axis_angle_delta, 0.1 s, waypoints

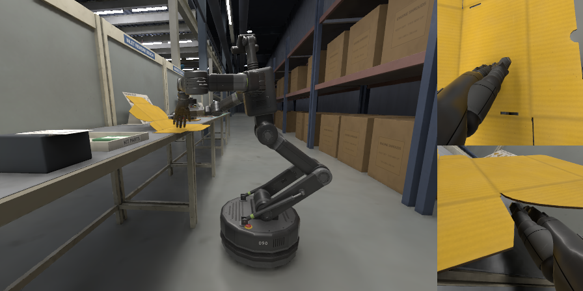R 691 -155 802, 25 47 -85, 40 75 53, 29, tips 55 104 74, 27 143 97, 5 153 102, -18 145 97, -41 124 84. L 437 129 850, -19 33 -92, -48 79 38, 30, tips 55 -104 75, 26 -141 100, 5 -155 100, -18 -145 97, -40 -123 85. Base. Camera 137 1257 938, 10 -98 -18, -99 -10 -2

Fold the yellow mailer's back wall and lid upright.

right position: -2.5 -0.6 7.5; rotation: -0.63 0.23 0.74 9.9; gripper: 2.9; thumb: -0.1 0.0 0.0; index: -0.1 -0.1 0.0; middle: 0.0 0.0 0.1; ring: 0.0 0.0 0.0; little: 0.1 0.0 0.0
left position: -0.2 0.2 -1.3; rotation: -0.99 -0.15 -0.01 1.3; gripper: 2.8; thumb: 0.0 0.0 0.0; index: 0.0 -0.3 -0.4; middle: -0.1 0.3 0.3; ring: 0.0 0.0 0.0; little: 0.0 0.0 0.1
base: 0.0 0.0 0.0
